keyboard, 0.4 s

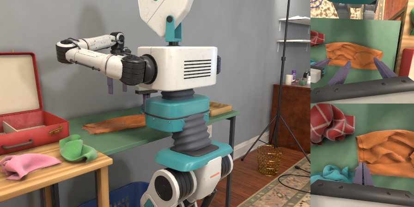R -51 385 1586, 0 100 0, -84 0 -54, 3. L -191 218 1375, -1 100 0, -60 -1 -80, 90. Base. Camera 421, 0 20 98, 100 0 0

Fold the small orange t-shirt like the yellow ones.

R> a8 f2 w7 z14
